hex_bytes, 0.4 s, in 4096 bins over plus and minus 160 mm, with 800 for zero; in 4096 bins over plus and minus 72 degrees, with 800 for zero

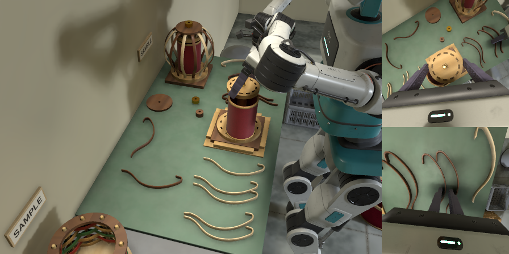R 268 943 1321, 0 100 0, 40 0 92, 21. L 166 744 1008, -30 93 23, 61 0 80, 112. Base. Camera 958, 0 68 73, 100 1 0

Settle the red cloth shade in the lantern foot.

800800800800800800D587F77F77EF7DF81F846000800800800
